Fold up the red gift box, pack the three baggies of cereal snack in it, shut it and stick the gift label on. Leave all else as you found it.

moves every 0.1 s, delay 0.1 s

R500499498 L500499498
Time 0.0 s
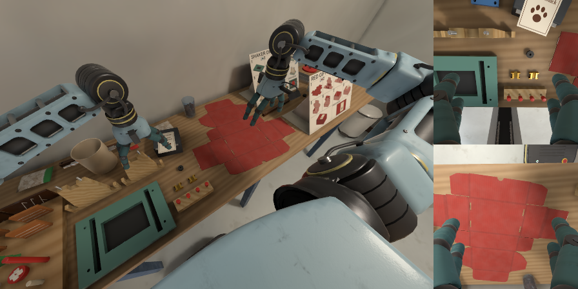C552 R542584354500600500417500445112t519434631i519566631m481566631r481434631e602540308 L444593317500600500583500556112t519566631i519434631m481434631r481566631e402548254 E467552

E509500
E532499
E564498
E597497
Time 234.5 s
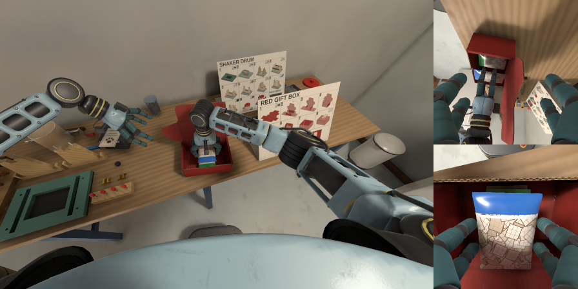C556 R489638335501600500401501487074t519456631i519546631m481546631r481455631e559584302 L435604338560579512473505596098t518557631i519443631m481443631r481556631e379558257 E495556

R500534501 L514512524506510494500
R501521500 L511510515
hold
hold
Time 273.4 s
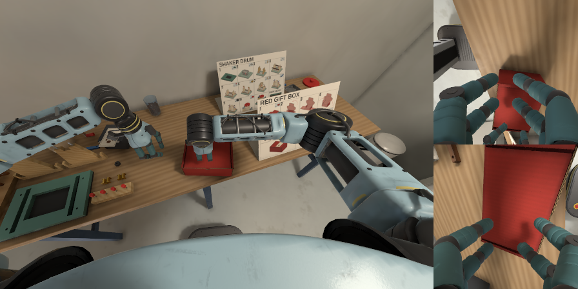C556 R487620329494591541513542410045t518479630i519540631m481521630r481478630e566570308 L444612318511599501489501599016t519516631i519484632m481484631r481516631e382556266 E495556

R487489509540500506500i500493500 Lt500498499i500504499m500503499r500497499
R487489508540500506500i500489500 Lt500495499i500510497m500509497r500491498
R487490508538500506500 Lt500492497i500514494m500513495r500487495
R489491508536500505500 Lt500503502i500496502m500497502r500503502
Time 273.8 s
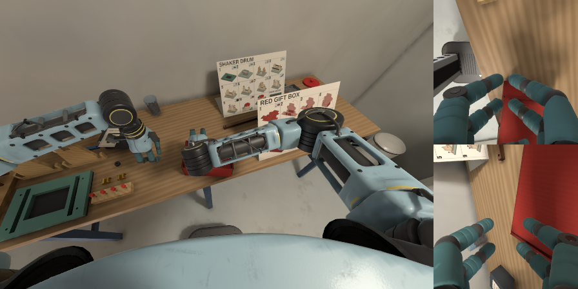C556 R482616333490565576509576436034t518477631i519528631m481522631r481478631e562570308 L443614315500600500491500600004t519511630i519490629m481489629r481511629e383556267 E495556

R492493506527500504500 Lt500506502m500493503r500507503
hold
hold
R500499499503500501500
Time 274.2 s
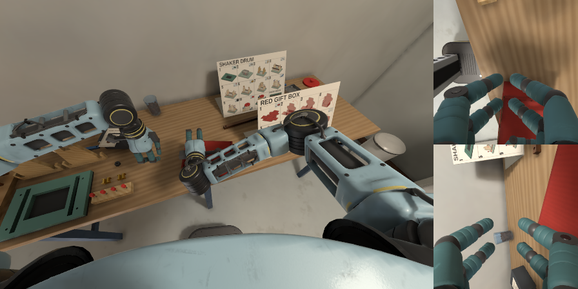C556 R479614336488537592505593463030t518477631i519523631m481523631r481477631e556571308 L443614315500600500491500600009t519513631i519488631m481488631r481512631e383556268 E495556

Li500499500
hold
hold
B500502500
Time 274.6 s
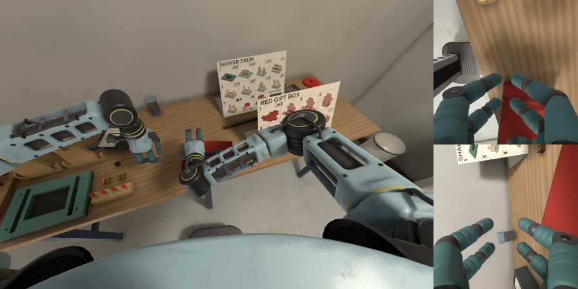C556 R479613336487534593504594466030t518477631i519523631m481523631r481477631e555572308 L443614315500600500491500600012t519514631i519486631m481487631r481513631e383556268 E495556

B499507499
B499515498
B498522497
B498528496
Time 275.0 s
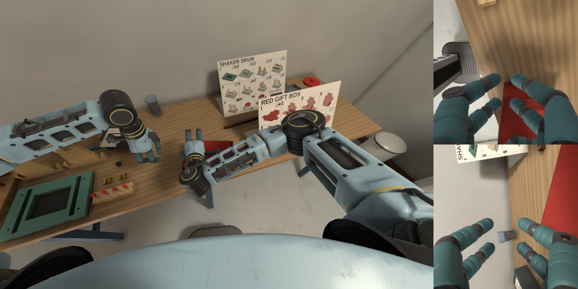C556 R478613336487534593504594466030t518477631i519523631m481523631r481477631e554572307 L442613315500600500491500600012t519514631i519486631m481487631r481513631e382556267 E495556

B497534495
B497540494
B497545494
B497550493
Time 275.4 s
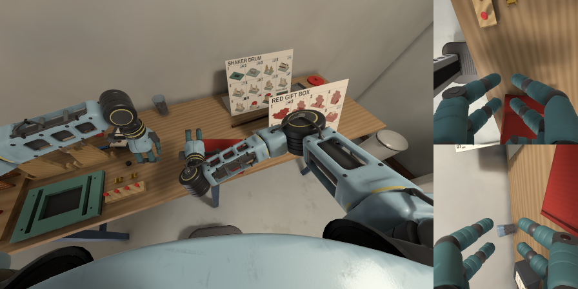C556 R479613336487534593504594466030t518477631i519523631m481523631r481477631e555572308 L443614315500600500491500600012t519514631i519486631m481487631r481513631e383556267 E495556

B496554492
B496557492
B496559492
B495561491
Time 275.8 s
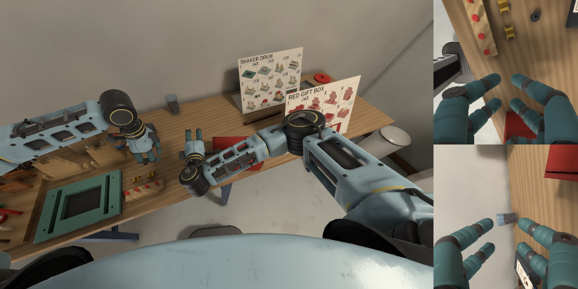C556 R479613336487534593504594466030t518477631i519523631m481523631r481477631e555572308 L443614315500600500491500600012t519514631i519486631m481487631r481513631e383556267 E495556

B495563491
B496563491
B496562491
B495561492
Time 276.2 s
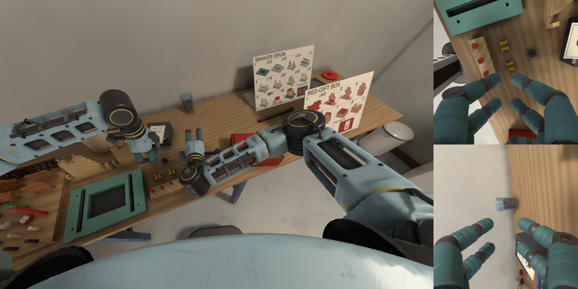C556 R479613336487534593504594466030t518477631i519523631m481523631r481477631e555572308 L443614315500600500491500600012t519514631i519486631m481487631r481513631e383556268 E495556

B495559492
B496556492
B497552492
B497548493
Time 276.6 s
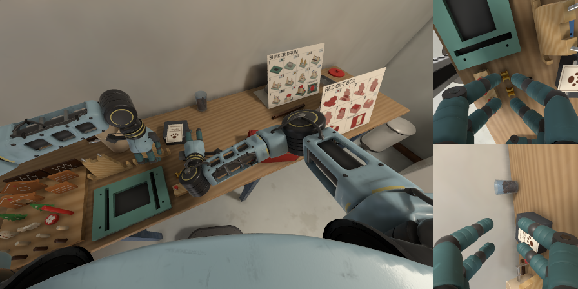C556 R479613336488534593504594466030t518477631i519523631m481523631r481477631e556572308 L443614315500600500491500600012t519514631i519486631m481487631r481513631e384556268 E495556

B497544494
B497539495
B497533495
B498526496
